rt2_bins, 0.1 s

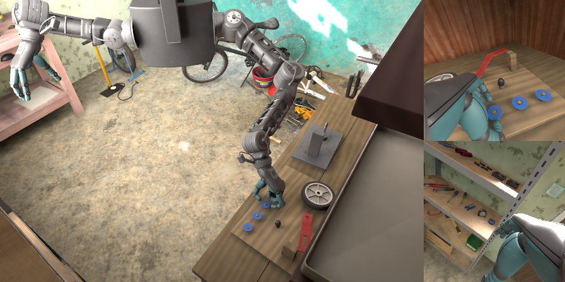R 454 -396 403, 9 12 -99, 85 -53 1, 96, tips 15 -12 123, 21 106 124, 4 106 125, -13 107 122. L 703 291 23, 31 -25 -92, -67 -74 -3, 24, tips 17 -20 106, 17 -74 107, 6 -43 74, -10 -40 66. Base. Camera 1237 128 882, -71 -1 -70, 5 100 -6

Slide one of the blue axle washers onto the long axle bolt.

0 128 128 128 128 128 128 0 128 128 128 128 128 128 128 128 128 128 128 128 128 128 127 128 128 128 190 128 128 128 128 128 128 128 128 128 128 128 128 128 128 128
